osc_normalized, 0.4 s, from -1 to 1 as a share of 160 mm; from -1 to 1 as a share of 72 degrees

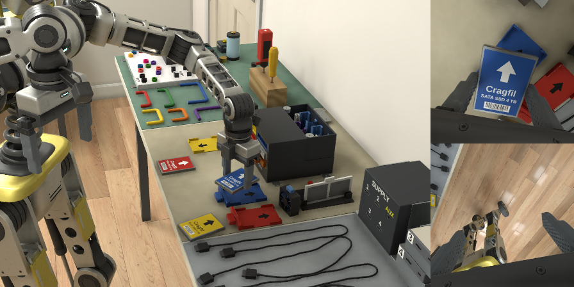R 290 -349 413, 0 0 -100, -29 -96 0, 110. L 486 164 59, 0 0 -100, 83 -56 0, 68. Base. Camera 744 -1128 931, -21 84 -50, 97 24 1

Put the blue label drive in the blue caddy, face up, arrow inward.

[0.000, 0.000, 0.000, 0.000, 0.000, 0.000, -1.00, 0.100, 0.060, -0.134, -0.002, 0.002, -0.307, -0.02, 0.000, 0.000, 0.000]
